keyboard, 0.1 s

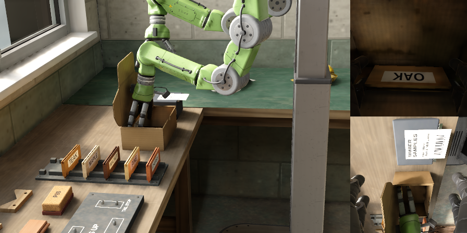R -92 530 2013, -5 97 -25, 98 0 -19, 126, tips 18 -74 147, 18 74 147, -18 74 147, -18 -74 147. L -157 684 1804, -20 98 4, -19 0 -98, 121, tips 18 68 146, 18 -68 146, -18 -71 146, -18 71 146. Base. Camera 745, -2 35 94, 100 5 0

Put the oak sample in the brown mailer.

L> a1 f1 x1
